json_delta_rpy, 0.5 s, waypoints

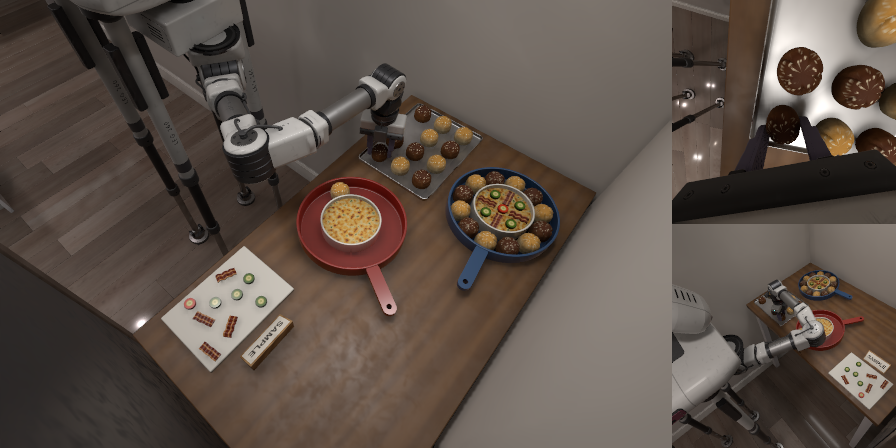R 625 185 32, 1 0 -100, 89 46 1, 44. Camera 1032 -456 830, -36 40 -84, 75 66 0

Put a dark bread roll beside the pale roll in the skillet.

{"arm": {"position": {"x": 1.8, "y": -6.0, "z": 46.1}, "rotation": {"roll": -0.4, "pitch": 0.1, "yaw": -1.5}, "grip": 0.39}}
